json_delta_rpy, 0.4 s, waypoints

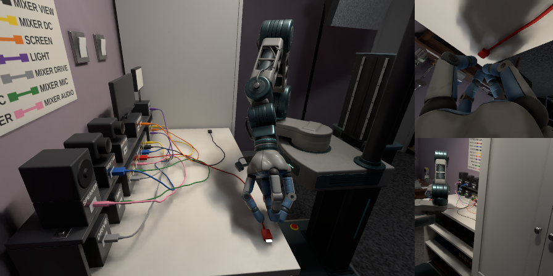R 347 345 53, 3 67 -74, -99 12 6, 27, tips 0 -33 158, 9 0 156, 0 13 159, -9 0 156. Base. Camera 553 721 430, -10 -91 -40, -99 10 1

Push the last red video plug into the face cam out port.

{"arm": {"position": {"x": -0.3, "y": -0.5, "z": -26.5}, "rotation": {"roll": -0.1, "pitch": -0.1, "yaw": 0.1}, "grip": 0.15, "thumb": {"thumb_x": 0.0, "thumb_y": -0.1, "thumb_z": 0.0}, "index": {"index_x": -3.4, "index_y": 0.0, "index_z": -1.7}, "middle": {"middle_x": 0.0, "middle_y": -3.5, "middle_z": -1.5}, "ring": {"ring_x": 3.2, "ring_y": 0.0, "ring_z": -1.7}}}
